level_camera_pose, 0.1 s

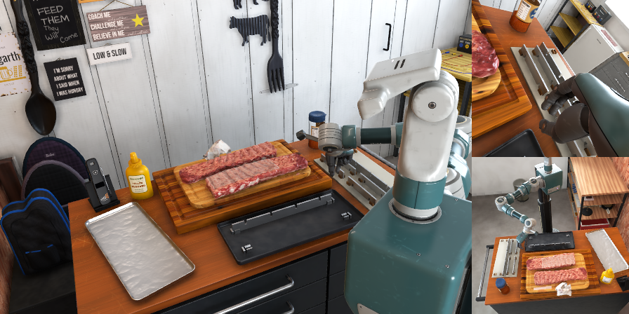R 282 732 1188, 1 100 9, 52 -8 85, 13, tips 15 33 125, 24 61 126, 6 61 126, -10 40 66, -21 39 59. Base. Camera 826, -4 48 88, 100 8 0
R570683547501600509552492585013t500500500i500500500m500500500r500500500l500500500 B500500500

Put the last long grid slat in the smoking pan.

R578683552502600509565492576013m500501500
